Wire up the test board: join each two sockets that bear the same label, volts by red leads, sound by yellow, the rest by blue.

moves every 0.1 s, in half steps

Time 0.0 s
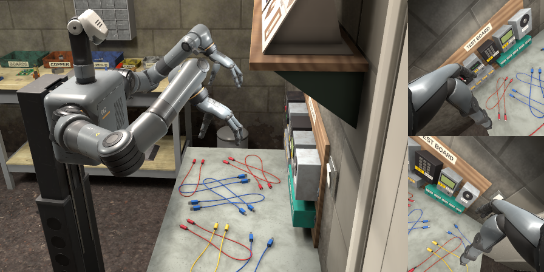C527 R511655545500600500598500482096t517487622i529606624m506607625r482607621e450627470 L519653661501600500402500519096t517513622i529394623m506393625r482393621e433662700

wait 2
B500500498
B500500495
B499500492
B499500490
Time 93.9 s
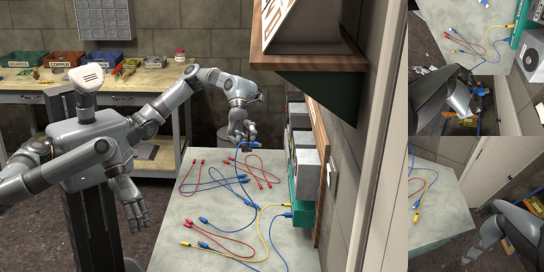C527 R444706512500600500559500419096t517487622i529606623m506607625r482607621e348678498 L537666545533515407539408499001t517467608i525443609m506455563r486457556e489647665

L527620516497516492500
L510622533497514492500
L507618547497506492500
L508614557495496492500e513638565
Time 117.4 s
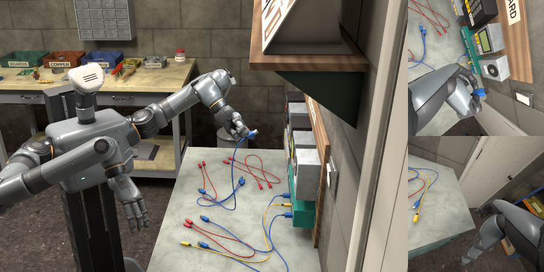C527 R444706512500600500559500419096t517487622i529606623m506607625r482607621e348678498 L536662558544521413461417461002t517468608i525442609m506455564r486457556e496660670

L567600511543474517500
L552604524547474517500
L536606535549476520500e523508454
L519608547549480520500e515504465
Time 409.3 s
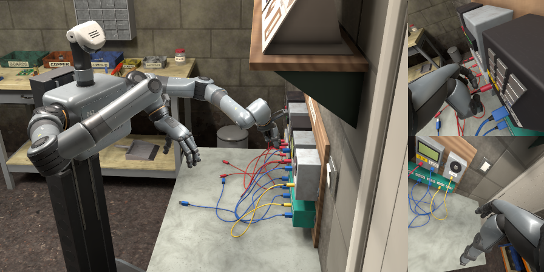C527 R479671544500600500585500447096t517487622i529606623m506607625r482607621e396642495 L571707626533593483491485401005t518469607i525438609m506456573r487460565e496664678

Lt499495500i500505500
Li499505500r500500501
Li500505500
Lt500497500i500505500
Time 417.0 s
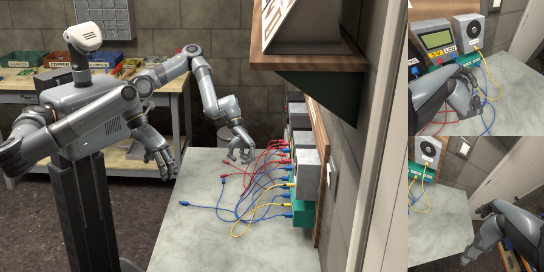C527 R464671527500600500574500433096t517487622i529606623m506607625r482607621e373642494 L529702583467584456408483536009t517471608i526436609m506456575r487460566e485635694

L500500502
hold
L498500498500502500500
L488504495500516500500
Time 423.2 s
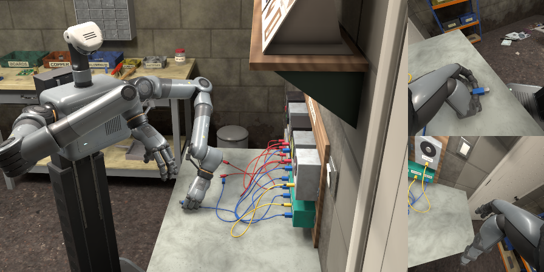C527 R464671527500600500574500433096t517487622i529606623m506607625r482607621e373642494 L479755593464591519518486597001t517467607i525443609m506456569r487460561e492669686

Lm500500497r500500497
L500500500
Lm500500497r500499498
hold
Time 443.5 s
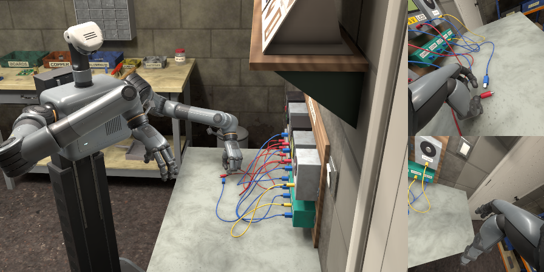C527 R464671527500600500574500433096t517487622i529606623m506607625r482607621e373642494 L522749645481597488458504591009t517472608i525436609m506456575r487460567e441696709

L500500500
hold
hold
L498504500
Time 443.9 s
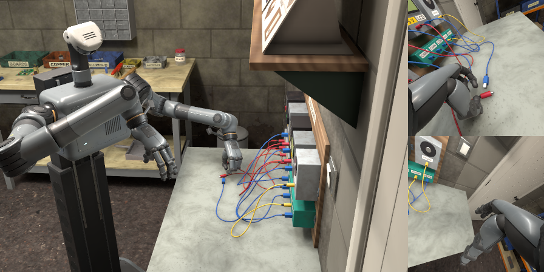C527 R464671527500600500574500433096t517487622i529606623m506607625r482607621e373642494 L521749645482598488458503591009t517472608i525436609m506456575r487460567e441696709

L494508498
L492508497
L492508499
L492508499
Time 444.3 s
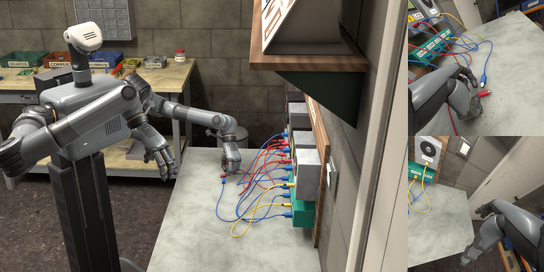C527 R464671527500600500574500433096t517487622i529606623m506607625r482607621e373642494 L520751645481598488458503591009t517472608i525436609m506456575r487460567e440696709

L492508497
L496508498
L498508500
L500510500
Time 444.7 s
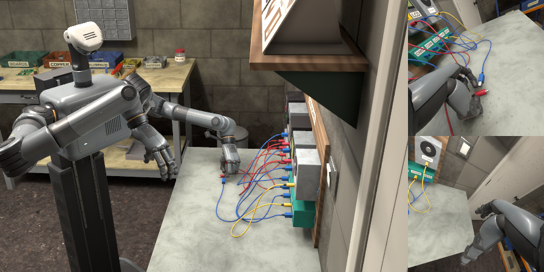C527 R464671527500600500574500433096t517487622i529606623m506607625r482607621e373642494 L519753644482598488458503591009t517472608i525436609m506456575r487460567e439696709

L500510500
L500510500
L500510500
L500508500
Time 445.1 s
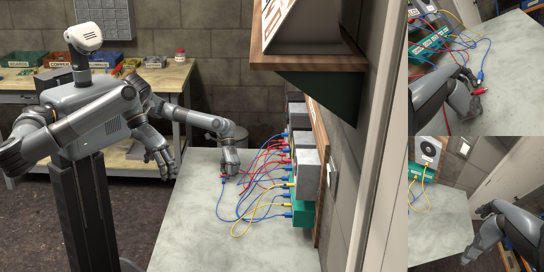C527 R464671527500600500574500433096t517487622i529606623m506607625r482607621e373642494 L519755644481598488459503591009t517472608i525436609m506456575r487460567e439697708

L500508500
L500510500
L500498500
hold
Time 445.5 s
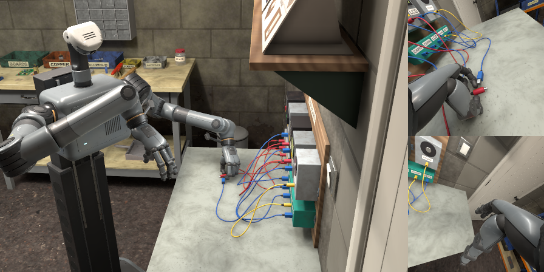C527 R464671527500600500574500433096t517487622i529606623m506607625r482607621e373642494 L519755644482598488458503591009t518472607i525436609m506456575r487460567e440697708

hold
hold
L498500500
hold
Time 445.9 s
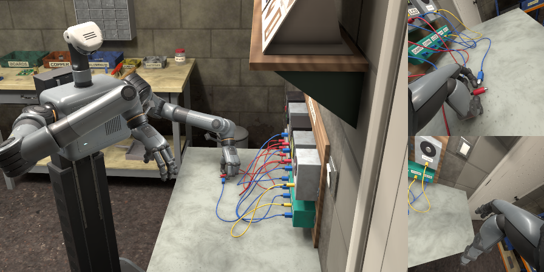C527 R464671527500600500574500433096t517487622i529606623m506607625r482607621e373642494 L519755644482598488458503591009t518472607i525436609m506456575r487460567e439697708

Lt500495500i500505500
L498500500
Li500505500
Lt500498500i500505500
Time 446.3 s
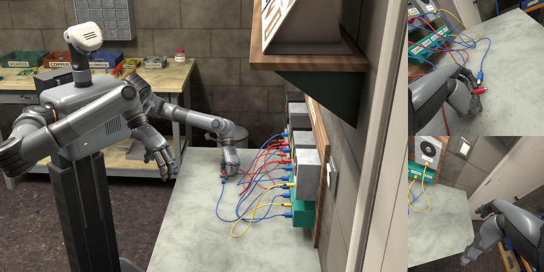C527 R464671527500600500574500433096t517487622i529606623m506607625r482607621e373642494 L519755644482598488458503591003t518468607i525441609m506456575r487460567e439697708

Lt500502500i500502499
Lt501494497i499508495m500500498r500500498
Lt502486492i499514490m500500497r500500497
Lt503481490i499516489m500500497r500500497
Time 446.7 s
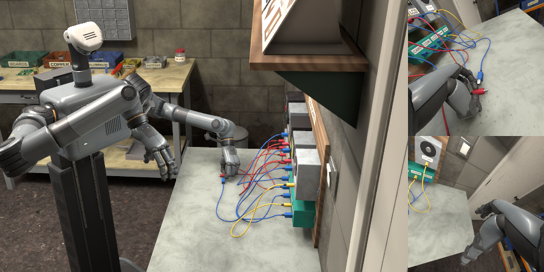C527 R464671527500600500574500433096t517487622i529606623m506607625r482607621e373642494 L519755644481598488458503591000t516466606i525444608m506456573r487460565e439697708

Lt503483491i499514490m500500497r500500497
Lt505482492i499517490m500500497r500500497
Lm500500497r500500497
Lm500500497r500500497
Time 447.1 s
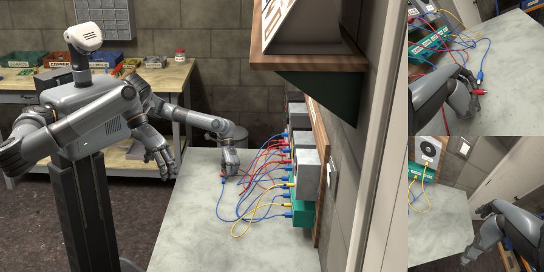C527 R464671527500600500574500433096t517487622i529606623m506607625r482607621e373642494 L519755644482598488458503591000t515465606i525445609m506456569r487460561e439697708

Li499517488m500500497r500500497
hold
Lt511483491m500500497r500499498
Lt513484491m500500498
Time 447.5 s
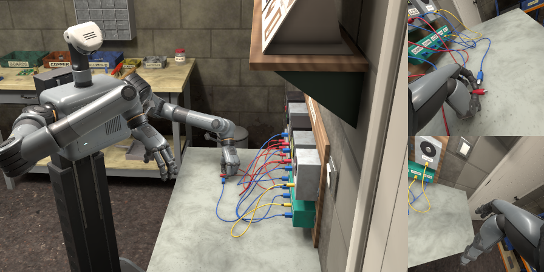C527 R464671527500600500574500433096t517487622i529606623m506607625r482607621e373642494 L519755644482598488458503591000t516465607i525445609m506456566r487459558e439697708

hold
Lt511483490
Lt507482490
Lt502482491
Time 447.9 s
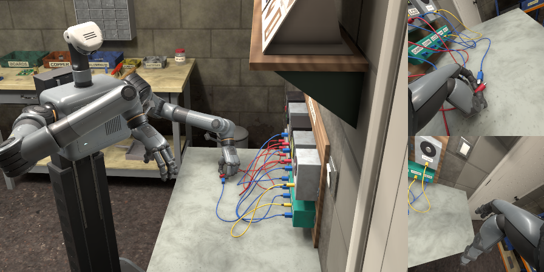C527 R464671527500600500574500433096t517487622i529606623m506607625r482607621e373642494 L519755644482598488458503591000t529467607i525444609m506456565r487459558e439697708

hold
hold
hold
hold
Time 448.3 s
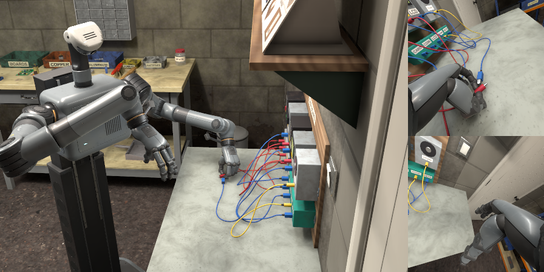C527 R464671527500600500574500433096t517487622i529606623m506607625r482607621e373642494 L519755644482598488458503591000t527467607i525444609m506456565r487459558e439697708

hold
L490472501
L484440503502498500500
L490410505508484505500
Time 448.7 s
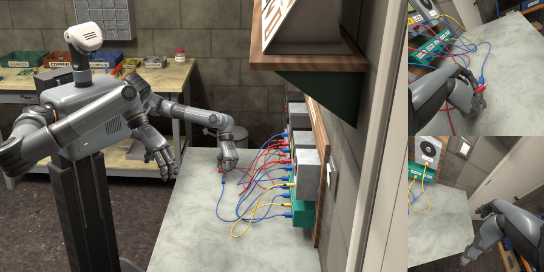C527 R464671527500600500574500433096t517487622i529606623m506607625r482607621e373642494 L517747645481598489456502590000t527467607i525444609m506456565r487459558e437695710

L502390506513468511500
L518394507517452517500
L531408510517438519500
L539424515515432521500
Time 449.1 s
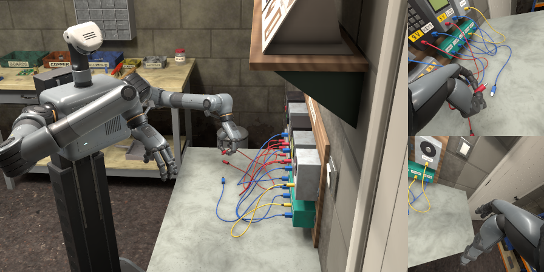C527 R464671527500600500574500433096t517487622i529606623m506607625r482607621e373642494 L520727647475596492430487570000t527467607i525444609m506456565r487459558e440688714

L541436517511430521500
L541448519505428518500
L541456519503428514500
L541462521501426510500
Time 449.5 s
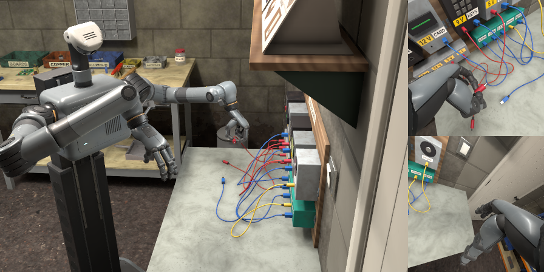C527 R464671527500600500574500433096t517487622i529606623m506607625r482607621e373642494 L529715650468593481407473525000t527467607i525444609m506456565r487459558e447685714

L539468521502426506500
L539474521502426502500
L539480521502426498500
L539486521504428494500
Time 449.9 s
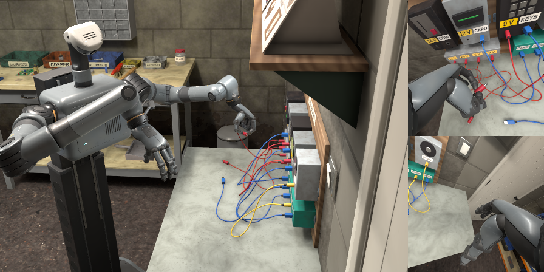C527 R464671527500600500574500433096t517487622i529606623m506607625r482607621e373642494 L539708655484593466411472465000t527467607i525444609m506456565r487459558e452684713

L537490521509428493500e531488494
L537492519513428491500e541480493
L537494519515428491500
L543496515519430491500
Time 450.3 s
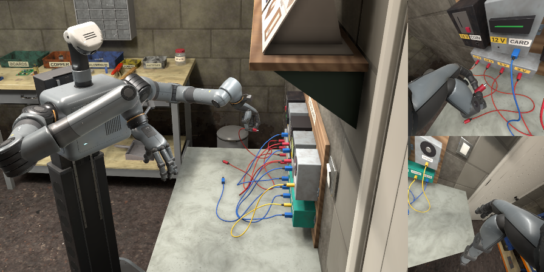C527 R464671527500600500574500433096t517487622i529606623m506607625r482607621e373642494 L548707659507596473441482421000t527467607i525444609m506456565r487459558e460681711

L551498512523436492500e578452474
L560500504516460495500e570440477
L560500500506482498500e554452478
L542500499
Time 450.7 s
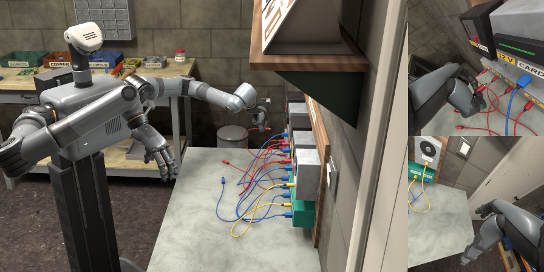C527 R464671527500600500574500433096t517487622i529606623m506607625r482607621e373642494 L561706660516598485463492407000t527467607i525444609m506456565r487459558e475671705

L520498499
L506498498
hold
hold
hold
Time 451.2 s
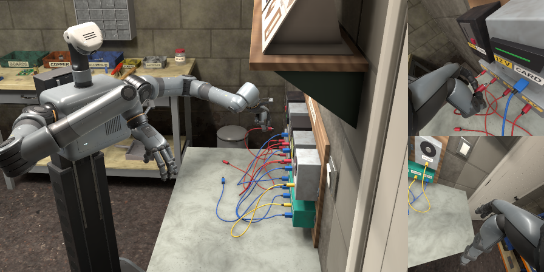C527 R464671527500600500574500433096t517487622i529606623m506607625r482607621e373642494 L563706660516598485463492408000t527467607i525444609m506456565r487459558e477670704

L508500499
L516500499
L518498497500498498500
L518500497
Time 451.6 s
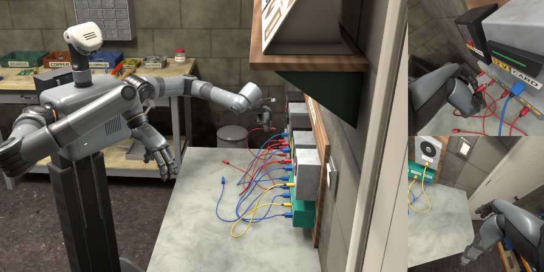C527 R464671527500600500574500433096t517487622i529606623m506607625r482607621e373642494 L566706660516598485463492407000t527467607i525444609m506456565r487459558e478669702

L518498497
L518500495
L518500497498500498500
L518498497498498498500
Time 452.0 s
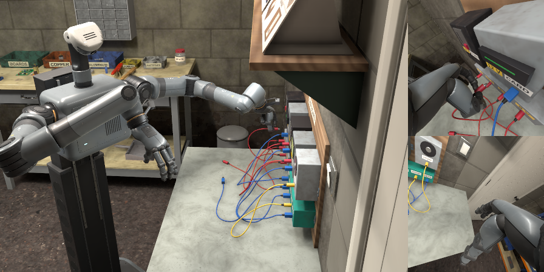C527 R464671527500600500574500433096t517487622i529606623m506607625r482607621e373642494 L569706659517597485464492407000t527467607i525444609m506456565r487459558e481669700

L518500497
L518498495
L518498497
L518498497498500498500
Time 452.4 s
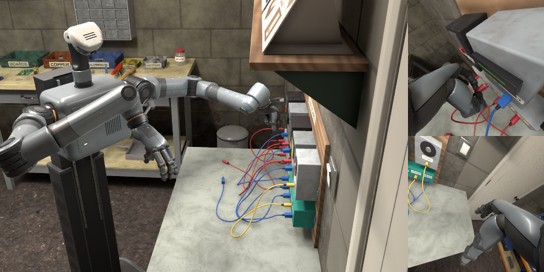C527 R464671527500600500574500433096t517487622i529606623m506607625r482607621e373642494 L574706659517597485465492407000t527467607i525444609m506456565r487459558e484669697

L514500497
L510500499
L506500500
L506500498
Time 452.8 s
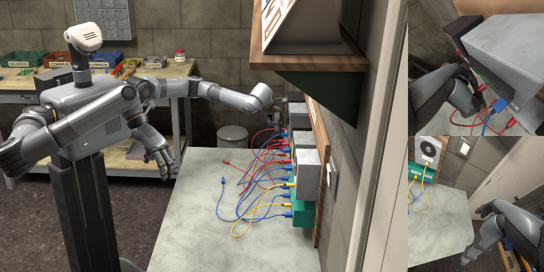C527 R464671527500600500574500433096t517487622i529606623m506607625r482607621e373642494 L576706658518597484465491407000t527467607i525444609m506456565r487459558e485669696

L506500498
L504500500
hold
hold
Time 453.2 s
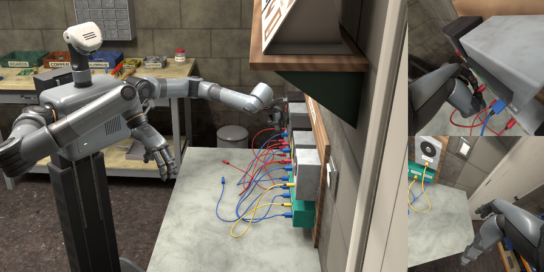C527 R464671527500600500574500433096t517487622i529606623m506607625r482607621e373642494 L577706658518597484465491407000t526467607i525444609m506456565r487459558e485669695

L506500498
hold
L506498498
L506500498
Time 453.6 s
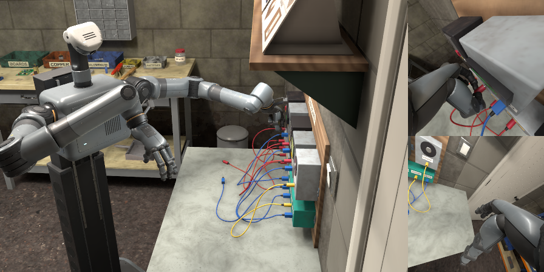C527 R464671527500600500574500433096t517487622i529606623m506607625r482607621e373642494 L577706658518597484465491407000t525467607i525444609m506456565r487459558e485669695

hold
hold
L496500498e500490504
L486500499
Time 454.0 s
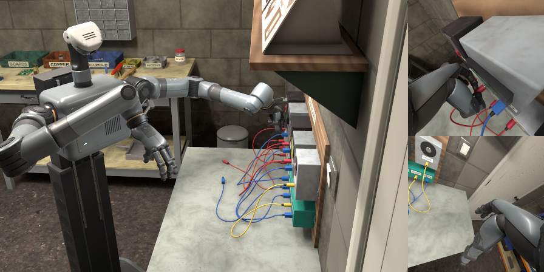C527 R464671527500600500574500433096t517487622i529606623m506607625r482607621e373642494 L577706658519597484465491407000t525467607i525444609m506456565r487459558e485668696

L486500501
L490498501
hold
hold
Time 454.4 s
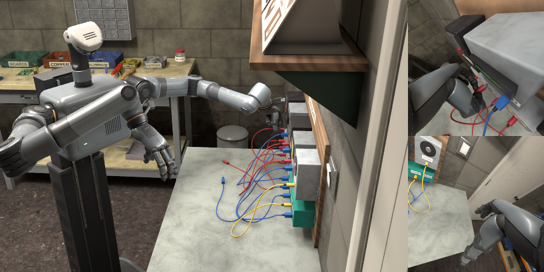C527 R464671527500600500574500433096t517487622i529606623m506607625r482607621e373642494 L575706658518597484464491407000t525467607i525444609m506456565r487459558e484668697

hold
L500502500500494500500
L500500502498490498500
L498500504498488496500
